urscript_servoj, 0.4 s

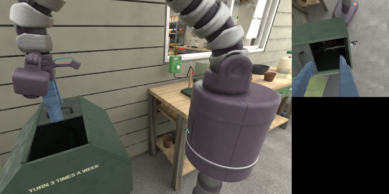R joints -1 17 -16 13 20 24 -19, 607 225 280, 2 0 -100, -62 78 -1, 96. Torso joints 427. Camera 217 581 545, 19 -89 -41, -98 -20 -1
servoj([-0.0225, 0.2930, -0.2714, 0.2355, 0.3497, 0.4150, -0.3263])
rq_move(44)
set_torso([0.427])

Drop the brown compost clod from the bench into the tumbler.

servoj([-0.0187, 0.2937, -0.2674, 0.2218, 0.3395, 0.4363, -0.3160])
